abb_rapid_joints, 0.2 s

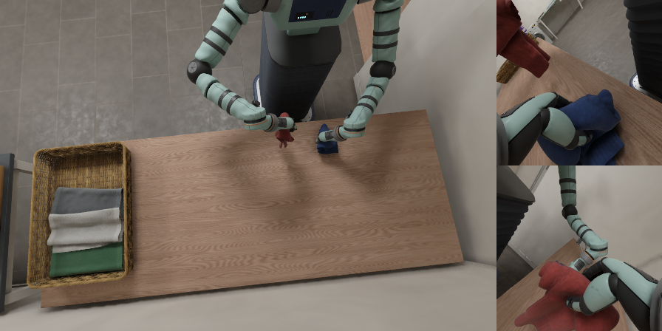R joints 50 53 -36 100 124 -81 -22, 464 -137 192, 1 16 -99, 4 99 16, 12, tips 12 25 105, 18 49 106, 3 50 105. L joints 44 17 -32 77 86 -101 -21, 480 55 24, 0 20 -98, 2 98 20, 14, tips 13 -25 104, 18 -51 105, 4 -53 105. Torso joints 285. Base. Camera 792 -304 1186, -20 1 -98, 10 99 -1
T_ROB_R: MoveAbsJ [49.5,53.4,-36.4,99.8,124.4,-81.5,-22.2], vmax, fine, tool0;
T_ROB_R: g_MoveTo 12.1;
T_ROB_R: Set_thumb [11.9,24.6,104.6];
T_ROB_R: Set_index [17.8,49.1,105.8];
T_ROB_R: Set_middle [3.4,49.5,105.1];
T_ROB_L: MoveAbsJ [43.9,16.8,-32.1,76.6,86.4,-101.5,-20.5], vmax, fine, tool0;
T_ROB_L: g_MoveTo 14.2;
T_ROB_L: Set_thumb [12.9,-25.2,104.5];
T_ROB_L: Set_index [17.8,-51.2,105.0];
T_ROB_L: Set_middle [3.8,-52.7,105.3];
Set_torso [284.9];
Set_base [0.0,0.0,0.0];

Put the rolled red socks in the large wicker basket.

T_ROB_R: MoveAbsJ [48.9,52.0,-37.9,98.1,122.0,-81.4,-23.4], vmax, fine, tool0;
T_ROB_R: g_MoveTo 0.0;
T_ROB_R: Set_thumb [14.0,37.8,100.8];
T_ROB_R: Set_index [17.2,40.8,103.0];
T_ROB_R: Set_middle [3.6,45.8,103.9];
T_ROB_L: MoveAbsJ [44.0,17.4,-31.7,77.8,87.7,-102.2,-19.5], vmax, fine, tool0;
T_ROB_L: g_MoveTo 0.4;
T_ROB_L: Set_thumb [13.6,-36.7,101.2];
T_ROB_L: Set_index [16.9,-44.1,102.8];
T_ROB_L: Set_middle [3.9,-48.6,103.5];
